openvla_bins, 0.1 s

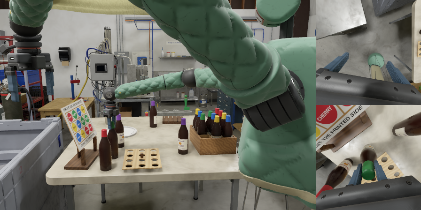R -288 136 1623, 1 98 20, 42 -18 89, 33. L -370 -33 774, 1 98 20, 44 -18 88, 110. Base. Camera 667, -1 -98 -20

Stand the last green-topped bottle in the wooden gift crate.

128 120 126 128 128 128 53 128 128 128 128 128 128 255 128 128 128
